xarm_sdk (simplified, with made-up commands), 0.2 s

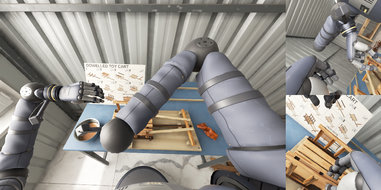R 325 37 174, 0 0 -100, 99 -15 0, 10, tips 15 33 124, 24 58 126, 6 59 125, -10 42 56, -22 42 51. L 418 149 269, 21 -73 -65, 36 67 -65, 20, tips 15 -29 124, 21 -64 126, 4 -64 125, -12 -65 122, -28 -67 110. Base. Camera 130 -9 586, 68 -8 -73, -11 -99 0
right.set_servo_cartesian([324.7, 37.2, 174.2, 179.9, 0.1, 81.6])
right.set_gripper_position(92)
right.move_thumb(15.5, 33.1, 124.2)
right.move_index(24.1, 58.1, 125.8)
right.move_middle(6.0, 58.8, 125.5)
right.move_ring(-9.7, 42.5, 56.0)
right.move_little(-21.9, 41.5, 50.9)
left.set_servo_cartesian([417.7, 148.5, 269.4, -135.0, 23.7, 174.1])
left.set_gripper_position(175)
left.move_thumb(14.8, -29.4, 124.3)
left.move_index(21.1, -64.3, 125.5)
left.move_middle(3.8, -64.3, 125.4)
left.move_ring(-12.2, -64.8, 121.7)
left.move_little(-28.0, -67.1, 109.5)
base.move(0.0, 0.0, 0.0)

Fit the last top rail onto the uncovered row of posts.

right.set_servo_cartesian([325.4, 35.9, 171.0, 179.2, -0.4, 81.4])
right.set_gripper_position(0)
right.move_thumb(17.0, 45.1, 120.4)
right.move_index(22.8, 51.4, 123.6)
right.move_middle(6.3, 53.3, 123.4)
right.move_ring(-10.6, 42.2, 55.7)
right.move_little(-21.5, 41.5, 50.8)
left.set_servo_cartesian([417.4, 148.5, 269.5, -135.0, 23.7, 174.1])
left.set_gripper_position(178)
left.move_thumb(14.6, -28.8, 124.8)
left.move_index(21.1, -64.0, 125.8)
left.move_middle(3.8, -64.3, 125.7)
left.move_little(-27.9, -67.0, 109.5)
base.move(0.1, 0.0, 0.0)
